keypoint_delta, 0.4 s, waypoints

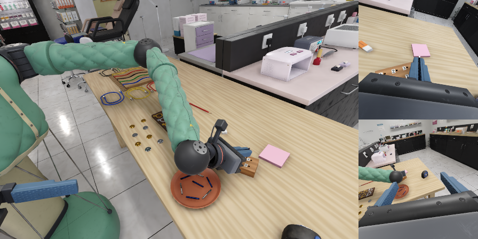R -162 210 103, 93 22 28, 31 -8 -95, 110. L 163 429 408, 80 43 42, 47 0 -88, 3. Camera 511, -6 57 82, 100 10 0

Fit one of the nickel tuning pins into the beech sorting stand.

R500500500500500500500500500 L520531489495468538495468527
